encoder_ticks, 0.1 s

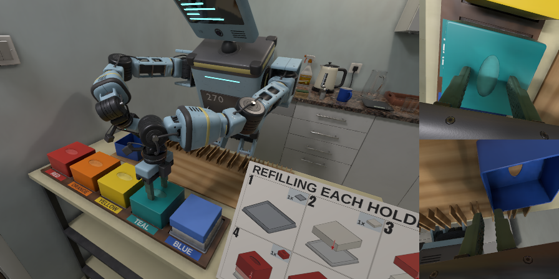R joints 121 32 -110 81 -58 104 39, 453 -225 923, -61 -8 -79, 13 -99 -1, 16. L joints 105 -4 -73 38 70 -92 -50, 641 25 888, 0 -1 -100, -100 -1 0, 52. Torso joints 416. Base. Camera 988 368 1339, -78 -39 -49, -47 88 5
3429,2415,795,2970,1384,3228,2488,16,3240,2006,1219,2479,2843,1004,1481,52,416,0,0,2048

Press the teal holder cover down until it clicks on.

3405,2413,789,2961,1365,3210,2476,16,3260,2014,1235,2503,2849,973,1493,52,416,0,0,2048
